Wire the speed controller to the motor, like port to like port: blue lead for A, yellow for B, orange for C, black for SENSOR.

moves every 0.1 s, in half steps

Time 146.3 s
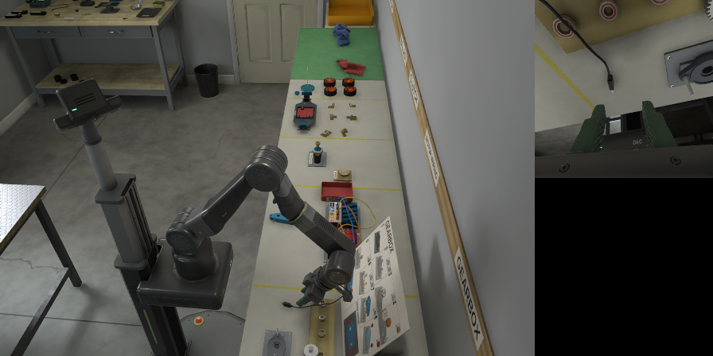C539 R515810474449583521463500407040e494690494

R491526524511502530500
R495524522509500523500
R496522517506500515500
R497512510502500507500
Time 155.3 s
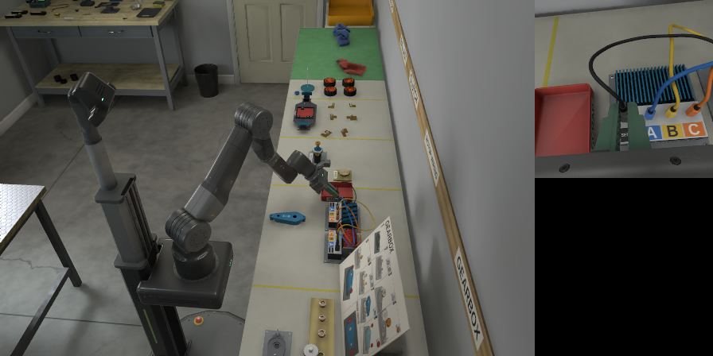C539 R562813604569572490486500401008e482698573

hold
R498498498
hold
R498504498
R500512496
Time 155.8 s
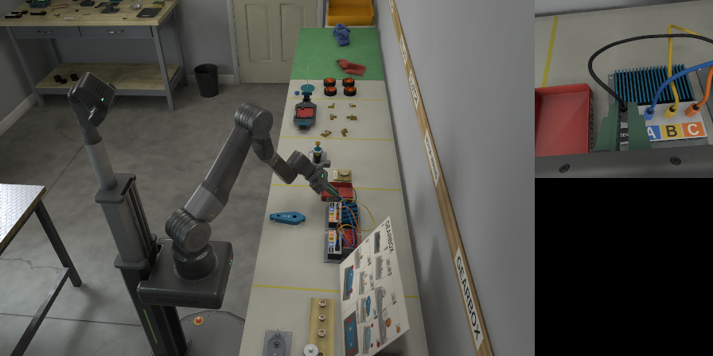C539 R562814604569572490486500401008e482698573

R502518496
R502518496
R502516496
R502512496
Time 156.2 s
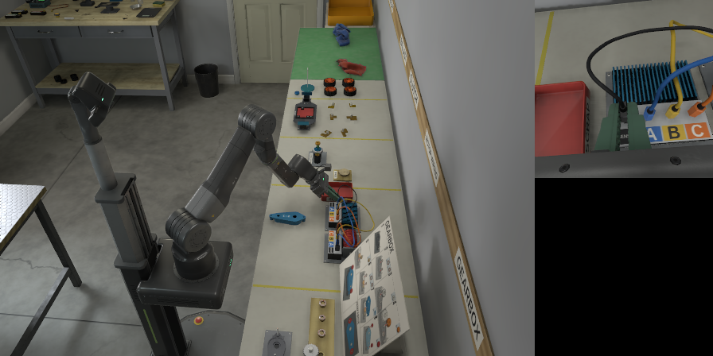C539 R563818603569572490486500401008e484700574

R500510496
R498510498
R498510498498500500500
R498510498
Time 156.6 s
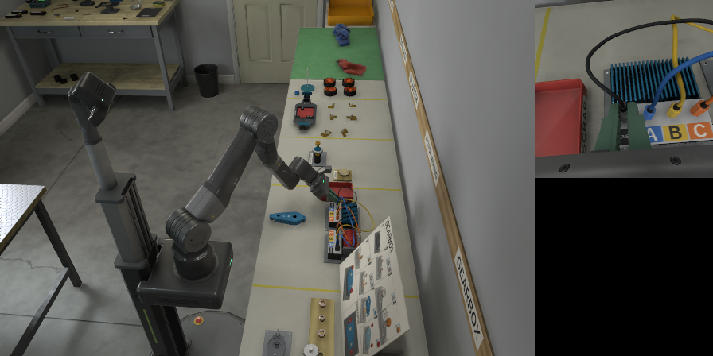C539 R563820603569572490486499401008e486702575

R498512498
R498514498
R498518498
R498524498
